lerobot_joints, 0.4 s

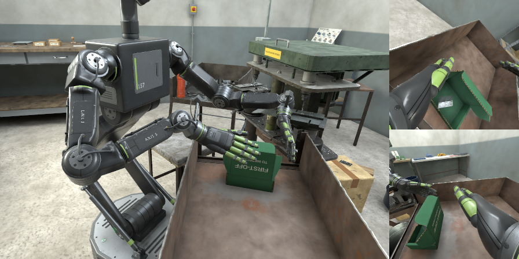R joints 38 38 -58 122 21 -54 86, 456 -4 830, 11 66 -74, 99 0 14, 28, tips 56 104 74, 26 144 97, 5 150 106, -18 144 98, -40 123 85. L joints 44 25 -12 56 79 -90 13, 546 193 792, -48 -75 -46, -86 30 41, 30, tips 55 -104 75, 26 -143 96, 4 -153 102, -17 -143 101, -40 -123 85. Torso joints 330. Base. Camera 740 -744 1253, -46 79 -41, 86 51 2
{"right_j1.pos": 37.7, "right_j2.pos": 38.2, "right_j3.pos": -58.0, "right_j4.pos": 122.2, "right_j5.pos": 21.2, "right_j6.pos": -53.7, "right_j7.pos": 86.3, "right_grip.pos": 30, "right_thumb_x.pos": 55.7, "right_thumb_y.pos": 103.6, "right_thumb_z.pos": 74.4, "right_index_x.pos": 26.4, "right_index_y.pos": 143.8, "right_index_z.pos": 96.7, "right_middle_x.pos": 4.7, "right_middle_y.pos": 150.3, "right_middle_z.pos": 106.0, "right_ring_x.pos": -17.8, "right_ring_y.pos": 144.5, "right_ring_z.pos": 97.8, "right_little_x.pos": -39.9, "right_little_y.pos": 122.9, "right_little_z.pos": 84.9, "left_j1.pos": 43.6, "left_j2.pos": 24.8, "left_j3.pos": -12.3, "left_j4.pos": 56.1, "left_j5.pos": 78.6, "left_j6.pos": -90.5, "left_j7.pos": 13.1, "left_grip.pos": 31, "left_thumb_x.pos": 55.2, "left_thumb_y.pos": -103.6, "left_thumb_z.pos": 74.6, "left_index_x.pos": 26.3, "left_index_y.pos": -143.1, "left_index_z.pos": 96.4, "left_middle_x.pos": 4.4, "left_middle_y.pos": -153.4, "left_middle_z.pos": 101.9, "left_ring_x.pos": -17.2, "left_ring_y.pos": -142.6, "left_ring_z.pos": 100.6, "left_little_x.pos": -39.8, "left_little_y.pos": -123.0, "left_little_z.pos": 85.0, "t1.pos": 329.6, "forward.pos": 0.0, "left.pos": 0.0, "turn_left.pos": 0.0}

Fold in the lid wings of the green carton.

{"right_j1.pos": 37.7, "right_j2.pos": 38.5, "right_j3.pos": -59.5, "right_j4.pos": 123.3, "right_j5.pos": 17.1, "right_j6.pos": -53.3, "right_j7.pos": 99.1, "right_grip.pos": 29, "right_thumb_x.pos": 56.2, "right_thumb_y.pos": 103.7, "right_thumb_z.pos": 74.3, "right_index_x.pos": 26.3, "right_index_y.pos": 143.8, "right_index_z.pos": 96.8, "right_middle_x.pos": 5.0, "right_middle_y.pos": 152.8, "right_middle_z.pos": 102.4, "right_ring_x.pos": -17.9, "right_ring_y.pos": 144.0, "right_ring_z.pos": 97.9, "right_little_x.pos": -39.9, "right_little_y.pos": 123.0, "right_little_z.pos": 84.8, "left_j1.pos": 43.6, "left_j2.pos": 24.8, "left_j3.pos": -12.3, "left_j4.pos": 56.1, "left_j5.pos": 78.6, "left_j6.pos": -90.5, "left_j7.pos": 13.1, "left_grip.pos": 31, "left_thumb_x.pos": 55.2, "left_thumb_y.pos": -103.6, "left_thumb_z.pos": 74.6, "left_index_x.pos": 26.3, "left_index_y.pos": -143.2, "left_index_z.pos": 96.3, "left_middle_x.pos": 4.5, "left_middle_y.pos": -153.4, "left_middle_z.pos": 102.0, "left_ring_x.pos": -17.4, "left_ring_y.pos": -145.1, "left_ring_z.pos": 97.1, "left_little_x.pos": -39.8, "left_little_y.pos": -123.0, "left_little_z.pos": 85.0, "t1.pos": 329.3, "forward.pos": 0.0, "left.pos": 0.0, "turn_left.pos": 0.0}
